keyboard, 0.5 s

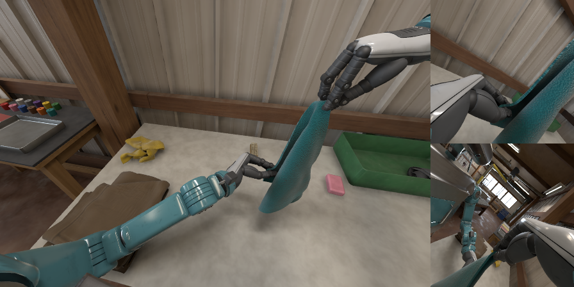R 200 143 267, -42 91 2, -90 -42 5, 0, tips 13 39 125, 22 48 125, 5 44 124. L 161 367 296, 98 21 -5, -5 0 -100, 0, tips 15 -36 125, 22 -49 125, 4 -49 126. Base. Head 18 42. Camera 580, 0 67 74, 100 0 0

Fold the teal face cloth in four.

R> d4 f3 L> a5 r4 j2
